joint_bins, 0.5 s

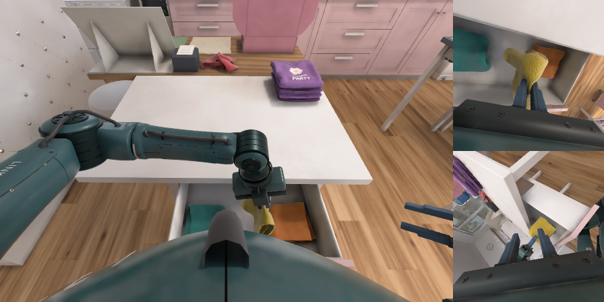R joints 88 116 -125 108 164 -48 3, 285 -405 864, 57 70 -43, -61 1 -79, 37. L joints 72 8 -95 101 71 -72 93, 342 -96 816, -1 -24 -97, -2 -97 24, 9. Torso joints 363. Base. Head 0 49. Camera 108 -1 1288, 66 0 -75, 0 -100 0

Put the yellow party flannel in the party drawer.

128 127 127 127 128 128 128 87 131 152 125 147 129 132 124 13 128 127 98 128 128 128
